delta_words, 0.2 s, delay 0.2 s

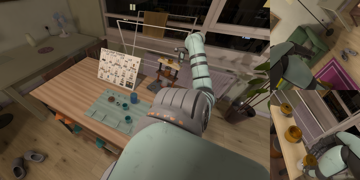R 307 402 652, 0 100 0, 22 0 98, 22, tips 12 23 104, 20 57 105, 5 57 105. L -562 171 -151, 0 100 0, 89 0 -45, 81, tips 13 10 103, 18 -89 104, 3 -90 105. Base. Head -63 46. Camera 698, 0 72 69, 100 0 0

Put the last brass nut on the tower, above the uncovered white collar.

R down 9 close 15t502509498i499495499m500496499 L right 0 tipaway 0 B500500500 E501500
